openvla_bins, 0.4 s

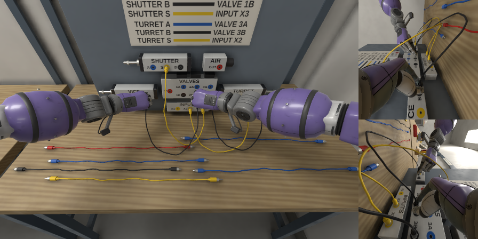R 72 -76 644, -12 -20 97, -98 -14 -15, 1, tips 16 35 124, 18 58 126, 7 45 63, -11 43 56. L -132 -69 648, 11 -19 97, -98 15 14, 1, tips 15 -36 125, 16 -58 126, 6 -45 63, -10 -43 56. Base. Head 0 45. Camera 527, 0 -71 -70

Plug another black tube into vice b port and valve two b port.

128 127 128 128 128 128 0 128 123 130 126 135 131 128 127 128 128 127 129 128 127 128 129 127 129 0 128 130 129 127 126 129 128 129 129 128 129 129 128 128 128 128 128
